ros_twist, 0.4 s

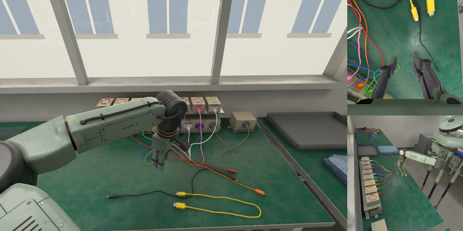R 631 165 105, 4 16 -99, -97 25 0, 40. Base. Camera 242 22 567, 82 21 -54, 25 -97 0

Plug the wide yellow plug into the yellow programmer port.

twist: {linear: {x: -0.147, y: -0.181, z: -0.057}, angular: {x: 0.02, y: -0.01, z: 0.67}}
gripper: {position: 0.040}
cmd_vel: {linear: {x: 0.000, y: 0.000}, angular: {z: 0.000}}
